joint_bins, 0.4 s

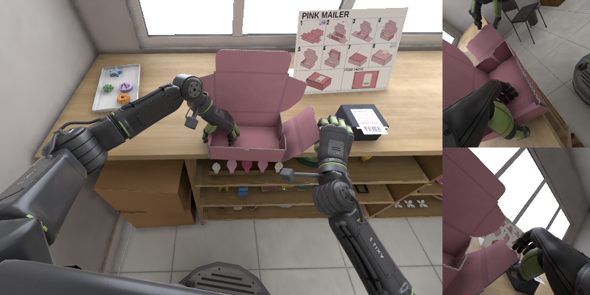R joints 1 27 -24 119 -46 -44 65, 524 -216 917, 80 -11 -59, 59 -8 80, 31, tips 15 23 124, 21 69 125, 4 69 125, -12 70 121, -27 72 109. L joints 59 25 -63 73 80 -70 -45, 529 80 822, -1 12 -99, -14 98 12, 69, tips 15 -2 124, 21 -87 125, 4 -87 125, -12 -82 122, -27 -84 109. Torso joints 409. Base. Head 8 53. Camera 92 10 1370, 60 8 -80, 14 -99 0

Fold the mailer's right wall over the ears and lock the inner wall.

155 112 105 141 159 81 86 75 128 129 128 128 128 128 128 128 128 128 128 128 128 128 128 128 128 128 128 128 128 128 177 128 128 128 128 128 128 128 128 128 128 128 128 128 128 128 129 128 128 128 128 128
